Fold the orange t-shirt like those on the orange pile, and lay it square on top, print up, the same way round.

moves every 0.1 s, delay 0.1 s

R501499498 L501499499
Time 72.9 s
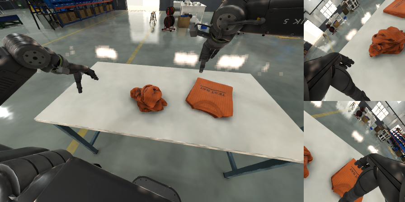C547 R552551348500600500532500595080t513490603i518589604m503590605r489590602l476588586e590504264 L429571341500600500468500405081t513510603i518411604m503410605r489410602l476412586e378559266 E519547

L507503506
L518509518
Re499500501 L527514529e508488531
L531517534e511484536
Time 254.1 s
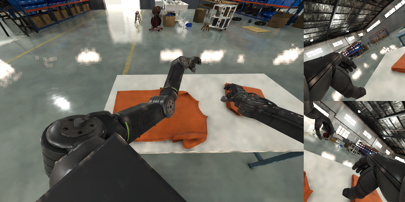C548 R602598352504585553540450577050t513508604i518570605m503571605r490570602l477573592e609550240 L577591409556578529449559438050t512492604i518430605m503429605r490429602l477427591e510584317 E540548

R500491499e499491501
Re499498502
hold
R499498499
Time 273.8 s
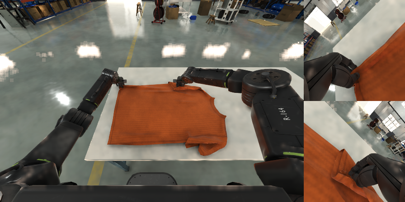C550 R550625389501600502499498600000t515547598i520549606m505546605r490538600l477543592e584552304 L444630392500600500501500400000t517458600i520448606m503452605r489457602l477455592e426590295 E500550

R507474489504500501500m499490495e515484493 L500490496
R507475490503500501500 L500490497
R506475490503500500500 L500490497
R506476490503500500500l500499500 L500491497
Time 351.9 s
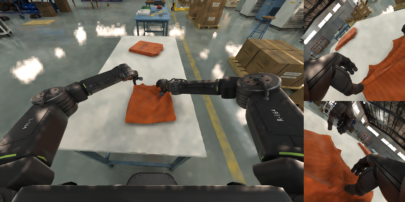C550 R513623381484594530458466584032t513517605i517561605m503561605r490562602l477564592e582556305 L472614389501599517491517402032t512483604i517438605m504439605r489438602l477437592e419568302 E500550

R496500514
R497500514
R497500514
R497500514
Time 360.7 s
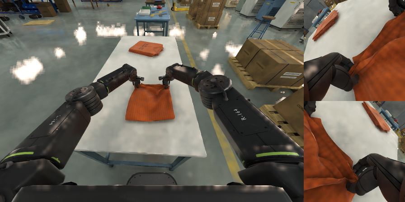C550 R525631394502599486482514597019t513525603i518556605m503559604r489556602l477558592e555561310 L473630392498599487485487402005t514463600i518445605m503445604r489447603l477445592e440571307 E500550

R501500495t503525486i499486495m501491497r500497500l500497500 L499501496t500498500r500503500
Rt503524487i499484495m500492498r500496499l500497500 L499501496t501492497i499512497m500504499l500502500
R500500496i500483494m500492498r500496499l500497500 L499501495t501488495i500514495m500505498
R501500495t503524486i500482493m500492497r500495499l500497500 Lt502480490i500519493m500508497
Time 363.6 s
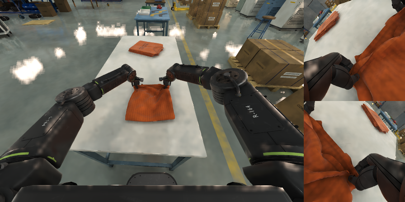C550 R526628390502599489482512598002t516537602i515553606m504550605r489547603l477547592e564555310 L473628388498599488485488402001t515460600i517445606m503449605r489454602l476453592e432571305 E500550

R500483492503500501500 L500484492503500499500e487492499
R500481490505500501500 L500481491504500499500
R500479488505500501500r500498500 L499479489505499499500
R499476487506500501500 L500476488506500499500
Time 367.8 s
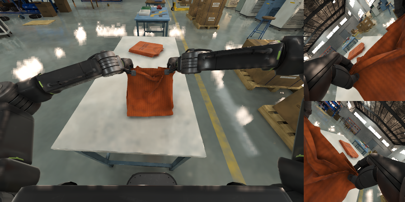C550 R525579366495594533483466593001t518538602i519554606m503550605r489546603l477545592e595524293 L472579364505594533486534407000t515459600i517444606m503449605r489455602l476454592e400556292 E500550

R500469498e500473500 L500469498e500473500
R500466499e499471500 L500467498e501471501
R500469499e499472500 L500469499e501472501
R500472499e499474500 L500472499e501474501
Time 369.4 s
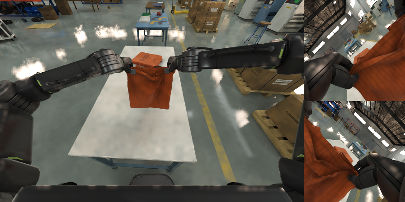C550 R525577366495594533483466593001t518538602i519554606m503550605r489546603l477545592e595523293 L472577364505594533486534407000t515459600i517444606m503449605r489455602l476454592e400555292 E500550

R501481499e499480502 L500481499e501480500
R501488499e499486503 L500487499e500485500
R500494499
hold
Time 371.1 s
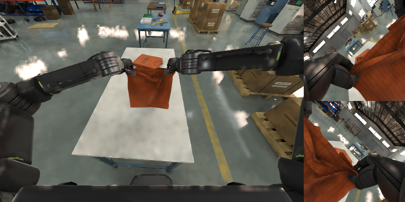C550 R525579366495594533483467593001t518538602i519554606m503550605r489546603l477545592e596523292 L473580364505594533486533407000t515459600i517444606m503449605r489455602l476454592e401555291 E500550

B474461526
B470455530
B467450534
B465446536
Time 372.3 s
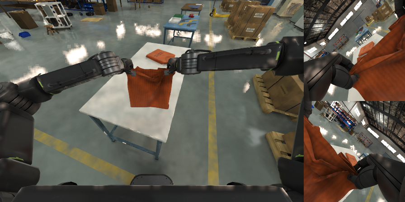C549 R525579366494594533483466593000t519539602i518554606m503549605r489545603l477545592e594523294 L472579365504594533486534407000t515459600i517444606m503449605r489455602l476454592e399555293 E500550

B476463525
B480470520
B485478515
B490486510
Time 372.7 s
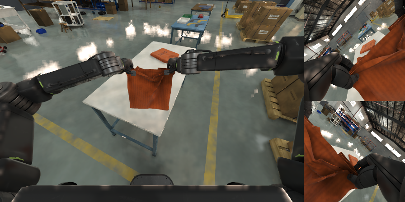C549 R525579367494594533483466593000t520539602i518554606m503549605r489545603l477545592e594524294 L472579365504594533486534407000t515459600i517444606m503449605r489455602l476454592e399555293 E500550

B495494504
B500495503
B504490507
B508481513
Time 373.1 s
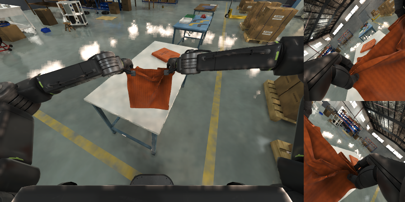C549 R525579367495594533483466593000t520539602i518554606m503549605r489545603l477545592e594523294 L472579365505594533486534407000t514459600i517444606m503449605r489455602l476454592e400556293 E500550

B511472518
B513464524
R506500499500500501500 B516458529
Ri498474489 B519452533
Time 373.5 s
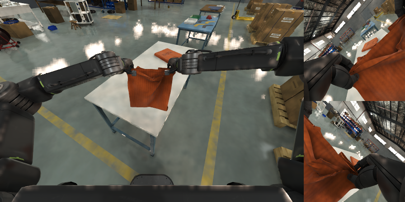C550 R526579366495594533483466593000t520539602i518554606m503549605r489544603l477545592e596524293 L473579364505594533486534407000t514459600i517444606m503449605r489455602l476454592e401555293 E500550

Rm501490495 Li499527489 B521446537
B522442540
Rt499528482m501490495 Lt503476485 B524438542
Lm500512495 B525436544
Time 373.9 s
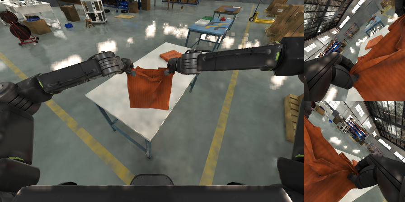C550 R525579366494594533483466593000t520539601i517554606m503548605r489544603l477545592e595524293 L472579365505594533486534407001t515460600i519445607m503448605r489455602l476454592e400555293 E500550

B526434545
Ri500473488r500499500l500499500 Li497527488r500501500 B526434545
Rm502490495 Lt503475484l500501500 B526435544
R499499499 B525438543
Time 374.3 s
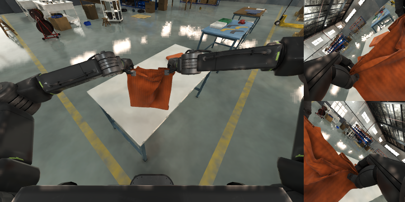C550 R525579366494594533483466593000t520540602i516554607m502548605r489544603l477545592e594524294 L472579364504594533486534407001t514460600i519445607m502449606r489455602l476454592e399555293 E500550

Rm501490495 B524441541
B522444538
Lm502513494 B519449535
B517456531
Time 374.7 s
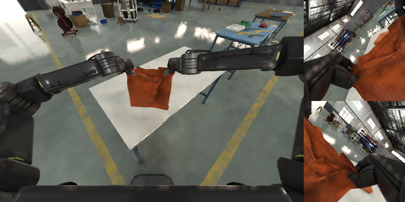C550 R525579366494594533483466593000t521540602i516554607m503548605r489543603l477544592e594523293 L472579364504594533486534407001t514460600i519445607m502448606r489455603l476455592e399555292 E500550

B514463526
B511470520
B508477515
B505485510
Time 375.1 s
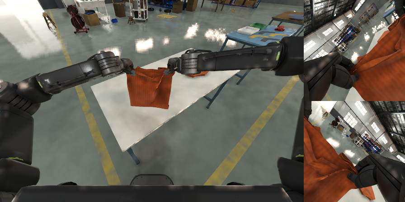C550 R524579366494594533483466593000t521540601i516554607m503547605r489543603l477544592e594523293 L472579364504594533486534407001t514460600i519445607m504448606r489455602l476455592e398555292 E500550

hold
B502497501
B504495501
B507490502
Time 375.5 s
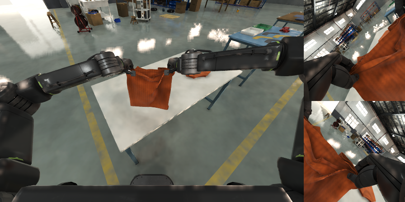C550 R525579366494594533483466593000t521540601i516554607m503547605r489543603l477544592e594523293 L472579364504594533486534407001t514460600i519445607m504448606r489455602l476455592e399555292 E500550

B510485503
B513480504
B516475504
B519471505
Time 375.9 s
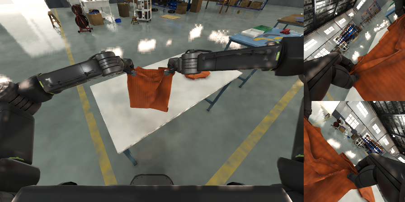C550 R525579366495594533483466593000t521540601i516554607m503547605r489543603l477544592e596524293 L473579365505594533486534407001t514460600i519445607m504448606r489455602l476455592e401555293 E500550

B521468506
B524464507
B526460508
B529457509
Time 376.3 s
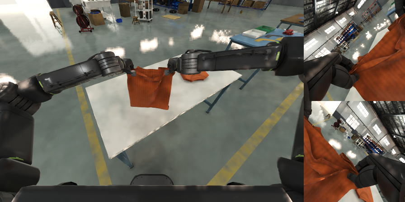C549 R525579366494594533483466593000t521540601i516554607m503547605r489543603l477544592e595524294 L472579364505594533486534407001t514460600i519445607m504448606r489455602l476455592e400555293 E500550

B531454509
B533450509
B534447510
B536445510
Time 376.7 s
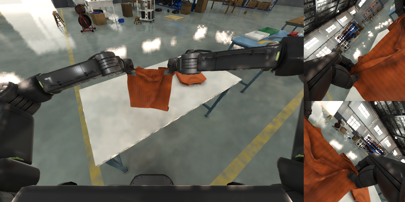C550 R525579366494594533483466593000t521540601i516554607m503547605r489543603l477544592e595524293 L472579364505594533486534407001t514460600i519445607m504448606r489455602l476455592e400555293 E500550

B538443511
B539442511
B540440511
B541439512
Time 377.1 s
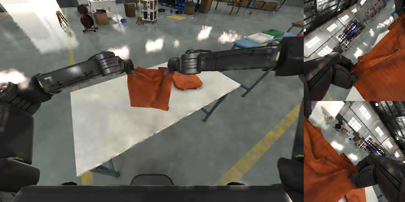C550 R525579366494594533483466593000t521540601i516554606m503547605r489543603l477544592e595524293 L472579364505594533486534407001t514460600i519445607m504448606r489455602l476455592e400555293 E500550

B541437512
B541437512
L501499498 B542437512
B542437512
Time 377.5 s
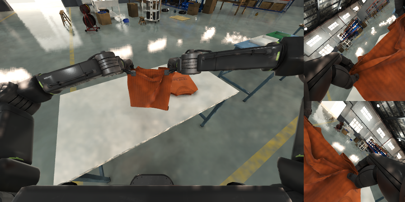C550 R525579366494594533483466593000t521540601i516554606m503547604r489543603l477544592e595523293 L472579364505594533486534407001t514460600i519445607m504448606r489455602l476455592e400555292 E500550

B542437512
B541438512
B541439512
B540440511
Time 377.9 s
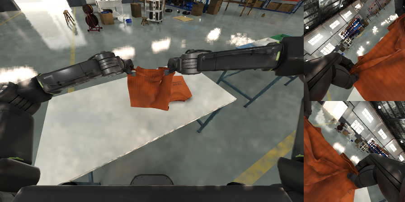C550 R525579366494594533483466593000t521540601i516554606m503547604r489543603l477544592e594523293 L472579364504594533486534407001t514460600i519445607m504448606r489455602l476455592e400555292 E500550

B538442511
B537445511
B535447510
B534449510
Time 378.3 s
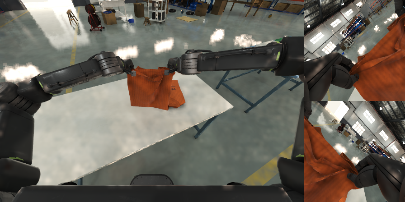C550 R525579366494594533483466593000t521540601i516554606m503547604r489543603l477544592e594523293 L472579364504594533486534407001t514460600i519445607m504448606r489455602l476455592e399555292 E500550

B532451509
B530455509
B527458508
B525462507
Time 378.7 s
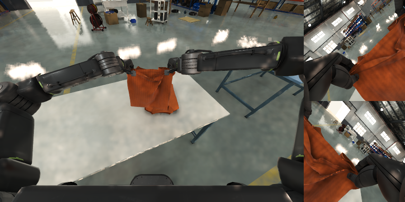C550 R525579366494594533483466593000t522540601i516554606m503547604r489543603l477544592e594523293 L472579364504594533486534407001t514460600i519445607m504448606r489455602l476455592e399555292 E500550

B523466507
B520470506
B517473505
B515477504
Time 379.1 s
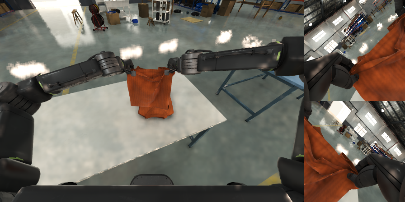C550 R525579366494594533483466593000t522540601i516554606m503547604r489543603l477544592e594523293 L472579364504594533486534407001t514460600i519445607m504448606r489455602l476455592e399555292 E500550

B512482503
B509487503
B506491502
hold
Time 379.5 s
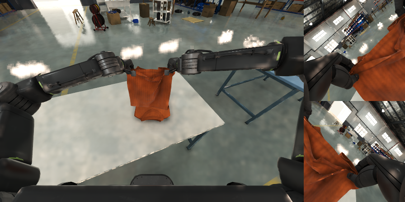C550 R525579366494594533483466593000t522540601i516554606m503547604r489543603l477544592e594523292 L472579364504594533486534407001t514460600i519445607m504448606r489455602l476455592e399555292 E500550

hold
hold
hold
hold
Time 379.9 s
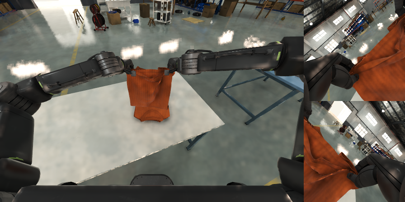C550 R525579366494594533483466593000t522540601i516554606m503547604r489543603l477544592e595523293 L472579364505594533486534407001t514460600i519445607m504448606r489455602l476455592e400555292 E500550

hold
hold
hold
hold
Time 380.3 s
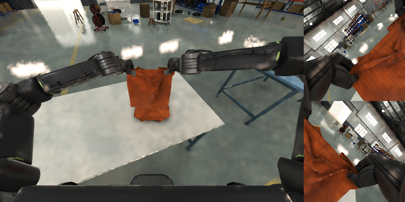C550 R525579366494594533483466593000t522540601i516554606m503547604r489543603l477544592e595523293 L472579364505594533486534407001t514460600i519445607m504448606r489455602l476455592e400555292 E500550

hold
hold
hold
hold
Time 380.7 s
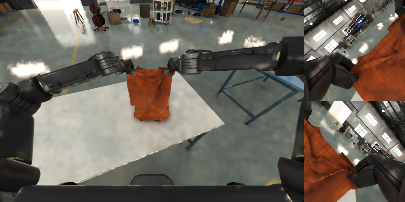C550 R525579366494594533483466593000t522540601i516554606m503547604r489543603l477544592e595523293 L472579364505594533486534407001t514460600i519445607m504448606r489455602l476455592e400555292 E500550

hold
hold
hold
hold
hold
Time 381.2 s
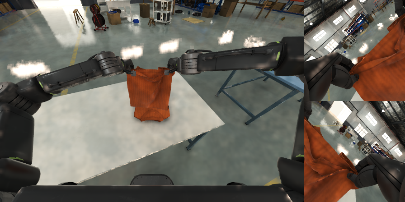C550 R525579366494594533483466593000t522540601i516554606m503547604r489543603l477544592e595523293 L472579364505594533486534407001t514460600i519445607m504448606r489455602l476455592e400555292 E500550

hold
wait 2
B504500500
B514499500
B524498500
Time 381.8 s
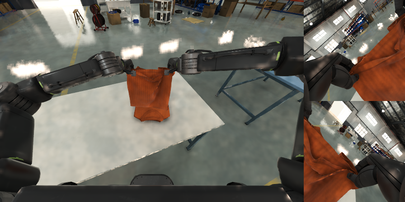C549 R525579366494594533483466593000t522540601i516554606m503547604r489543603l477544592e595524294 L472579364505594533486534407001t514460600i519445607m504448606r489455602l476455592e400555293 E500550

B528498500
B523499500
hold
hold
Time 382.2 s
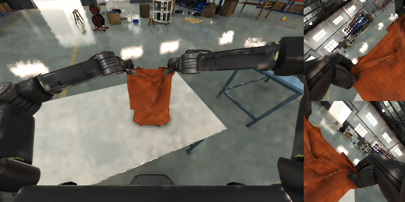C550 R525580366494594533483467593000t522540601i516554606m503547604r489543603l477544592e594523292 L472580364504594533486533407001t513460600i519445607m504448606r489455602l476455592e400555291 E500550

hold
hold
hold
hold
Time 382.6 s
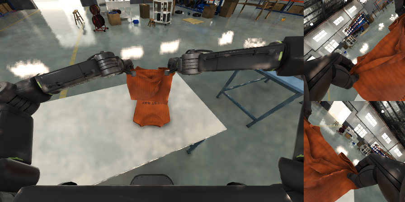C549 R525578366494594534483466592000t522540601i516554606m503547604r489543603l477544592e595523295 L472578364505594534486534407001t513460600i519445607m504448606r489455602l476455592e400555294 E500550

hold
hold
hold
hold
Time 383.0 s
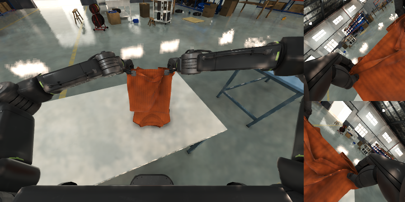C550 R525580366494594533483467593000t522540601i516554606m503547604r489543603l477544592e595523292 L472580364505594533486533407001t513460600i519445607m504448606r489455602l476455592e400555291 E500550

hold
hold
hold
hold
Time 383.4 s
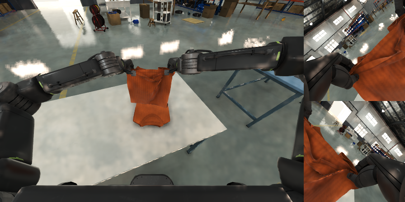C549 R525579366494594533483466593000t522540601i516554606m503547604r489543603l477544592e595524294 L472579364505594533486534407001t513460600i519445607m504448606r489455602l476455592e400555293 E500550

hold
hold
hold
hold
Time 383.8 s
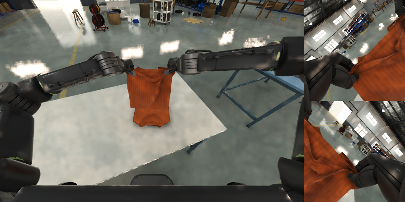C550 R525579366494594533483466593000t522540601i516554606m503547604r489543603l477544592e595523293 L472579364505594533486534407001t513460600i519445607m504448606r489455602l476455592e400555292 E500550

R500499504501500500500 L500500504501500500500
R499499508 L499500508
R499499512502500501500 L499501511502500499500
R499499513502500501500 L499501511502500499500
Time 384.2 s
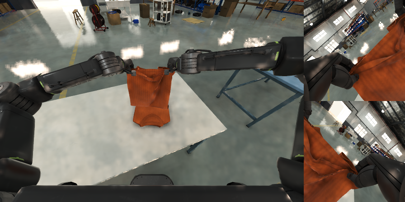C550 R525579368494594534483466592000t522540601i516554606m503547604r489543603l477544592e594524294 L472579366504594534486534407001t513460600i519445607m504448606r489455602l476455592e400556293 E500550

R500500514502500501500 L499501513503500499500
R500499516503500501500 L499500514
R500500519504500501500 L500501519503500499500
R501500523505500501500e490507509 L501502522504500499500
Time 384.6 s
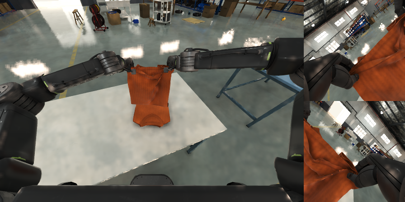C550 R524579373493593536483464592000t522540601i516554606m503547604r489543603l477544592e593525295 L472580371506593536486537408001t513460600i519445607m504448606r489455602l476455592e401557293 E500550

R501501527505500501500t497527482 L501503526506500499500
R501501530505500501500 L501502528506500499500
R502501531506500501500 L501502529506500499500
R502501531506500501500 L501502530506500499500
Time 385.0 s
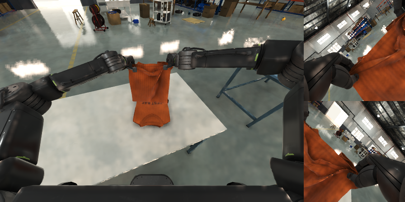C550 R525580383492591541483459590000t522540601i516554606m503547604r489543603l477544592e589528298 L472581380507591541486541410001t513460600i519445607m504448606r489455602l476455592e405559296 E500550

R502501531506500501500 L501503530506500499500e516502510
R502502531506500501500e482513512 L502502530506500499500
R502501531506500501500 L501502530506499499500
R501501531506500501500 L501502529506499499500
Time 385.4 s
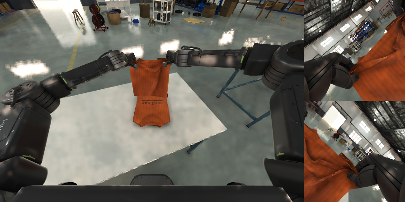C550 R525580395491588546484453587000t522541601i516554606m503547604r489543603l477544592e585532302 L472582391508588546487547413001t513459600i519445607m504448606r489455602l476455592e410559299 E500550

R502501531506501501500 L501502529506500500500
R502502531506501501500 L502502529506500500500
R502501530506500502500 L501502529506500499500
R502501528506500501500 L501502527506500499500i497528488
